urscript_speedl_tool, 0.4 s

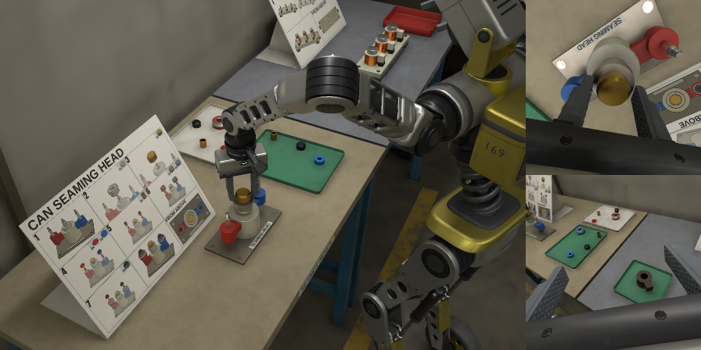R 478 681 1502, -93 34 -12, -16 -9 98, 110. L -56 874 972, 0 100 0, -96 0 -28, 44. Base. Camera 1004, -1 65 76, 100 1 0

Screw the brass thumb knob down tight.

speedl(in_tool([0.000, 0.000, 0.000, 0.00, 0.00, 0.00]), a=5) # right
rq_move(0) # right
speedl(in_tool([0.000, 0.001, 0.001, -0.02, -0.01, 0.01]), a=5) # left
rq_move(255) # left
set_base([0.000, 0.000, 0.000])
